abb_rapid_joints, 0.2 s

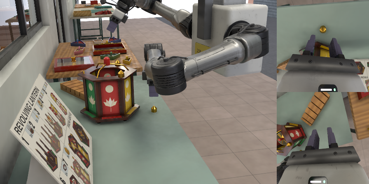R joints 145 76 -123 132 -97 89 73, 416 -382 321, 49 -19 -85, -36 -93 0, 27. L joints 81 17 -92 124 -100 92 -95, 333 -8 93, 0 0 -100, 39 92 0, 43. Torso joints 226. Base. Camera 768 1149 548, -28 -90 -35, -95 31 -3
T_ROB_R: MoveAbsJ [145.5,76.0,-122.5,131.8,-96.8,89.2,72.9], vmax, fine, tool0;
T_ROB_R: g_MoveTo 26.9;
T_ROB_L: MoveAbsJ [80.7,16.6,-91.7,124.3,-99.8,91.5,-95.0], vmax, fine, tool0;
T_ROB_L: g_MoveTo 42.9;
Set_torso [225.8];
Set_base [0.0,0.0,0.0];

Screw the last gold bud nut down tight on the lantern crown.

T_ROB_L: MoveAbsJ [79.6,16.7,-93.0,123.9,-101.6,90.8,-95.9], vmax, fine, tool0;
Set_base [0.0,-0.1,0.0];
